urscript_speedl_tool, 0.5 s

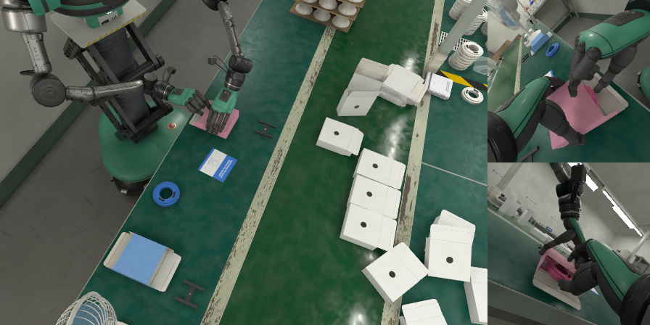R -82 994 801, 68 67 -29, 62 -74 -26, 27, tips 15 18 124, 15 76 125, 7 44 74, -10 40 66, -21 39 60. L -32 1008 779, -4 100 0, 49 2 87, 96, tips 15 16 120, 21 -113 121, 4 -110 123, -12 -107 121, -28 -104 102. Base. Camera 1039, 5 86 50, 100 -6 0

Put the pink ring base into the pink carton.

speedl(in_tool([-0.002, 0.000, -0.029, 0.00, 0.00, 0.00]), a=5) # right
rq_move(199) # right
set_thumb([0.000, -0.001, 0.000]) # right
set_index([-0.001, -0.026, 0.000]) # right
set_middle([0.000, 0.000, 0.000]) # right
set_ring([0.000, 0.000, 0.000]) # right
set_little([0.000, 0.000, 0.000]) # right
speedl(in_tool([0.000, 0.000, 0.000, 0.00, 0.00, 0.00]), a=5) # left
rq_move(0) # left
set_thumb([0.000, 0.000, 0.000]) # left
set_index([0.000, 0.000, 0.000]) # left
set_middle([0.000, 0.000, 0.000]) # left
set_ring([0.000, 0.000, 0.000]) # left
set_little([0.000, 0.000, 0.000]) # left
set_base([0.000, 0.000, 0.000])
